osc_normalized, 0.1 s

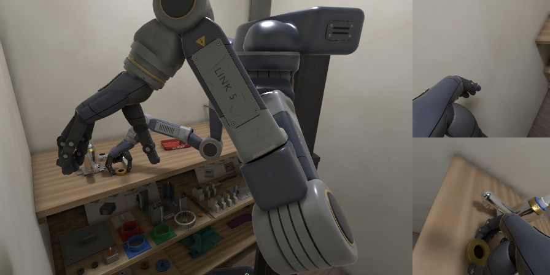R 510 -237 14, 0 0 -100, 99 16 0, 40, tips 15 18 124, 24 73 125, 6 73 125, -10 40 64, -21 39 58. L 361 337 326, 0 0 -100, -100 0 0, 96, tips 15 12 123, 21 -106 124, 4 -106 125, -13 -107 122, -28 -104 102. Base. Camera 263 684 480, -12 -94 -33, -99 12 1

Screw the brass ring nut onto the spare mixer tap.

[0.003, -0.005, 0.023, 0.000, 0.000, 0.000, 0.49, 0.000, 0.000, 0.000, 0.001, -0.008, -0.002, 0.000, -0.008, -0.001, 0.000, 0.000, -0.008, 0.000, 0.000, 0.000, 0.000, 0.000, 0.000, 0.000, 0.000, 0.000, -1.00, 0.000, 0.000, 0.000, 0.000, 0.000, 0.000, 0.000, 0.000, 0.000, 0.000, 0.000, 0.000, 0.000, 0.000, 0.000, 0.000, 0.000, 0.000]
